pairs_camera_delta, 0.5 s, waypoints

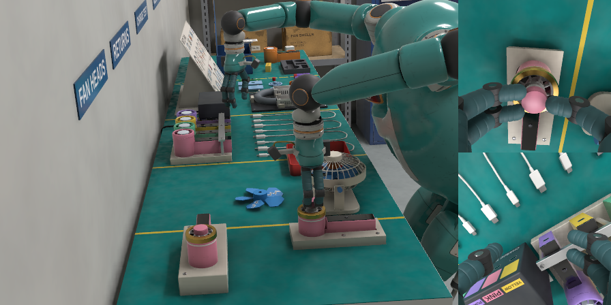R 27 -164 2023, 7 94 34, -48 33 -81, 70, tips 0 -44 144, 12 43 145, -12 43 145. L 168 102 1360, 7 93 35, -3 -35 94, 19, tips 0 19 129, 12 -16 131, -12 -17 131. Base. Camera 661, -6 -94 -34

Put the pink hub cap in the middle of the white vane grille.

R: position x=+0 y=+0 z=+0 grip=-1 thumb thumb_x=+0 thumb_y=+0 thumb_z=+0 index index_x=+0 index_y=+0 index_z=+0 middle middle_x=+0 middle_y=+0 middle_z=+0 | L: position x=+1 y=+10 z=+3 rotation rx=+0.0 ry=+0.0 rz=+0.0 grip=-15 thumb thumb_x=+0 thumb_y=-5 thumb_z=-2 index index_x=+0 index_y=+3 index_z=-1 middle middle_x=+0 middle_y=+6 middle_z=-3
